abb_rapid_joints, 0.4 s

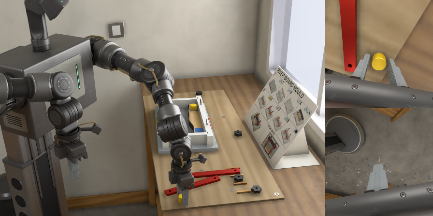R joints 131 43 -121 133 -70 21 -74, 405 -291 1136, 0 0 -100, 93 -36 0, 0. L joints 89 -12 -124 49 -63 21 22, 608 11 908, 0 0 -100, 73 -68 0, 41. Torso joints 812. Base. Camera 1200 -1096 1904, -46 77 -45, 87 50 -4
T_ROB_R: MoveAbsJ [131.4,43.4,-120.7,132.6,-69.9,21.2,-73.9], vmax, fine, tool0;
T_ROB_R: g_MoveTo 0.0;
T_ROB_L: MoveAbsJ [89.4,-11.5,-123.9,48.7,-63.0,20.9,22.5], vmax, fine, tool0;
T_ROB_L: g_MoveTo 40.6;
Set_torso [812.2];
Set_base [0.0,0.0,0.0];

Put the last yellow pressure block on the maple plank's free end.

T_ROB_R: g_MoveTo 0.4;
T_ROB_L: MoveAbsJ [89.4,-11.6,-124.0,48.6,-63.0,21.0,22.4], vmax, fine, tool0;
T_ROB_L: g_MoveTo 0.6;
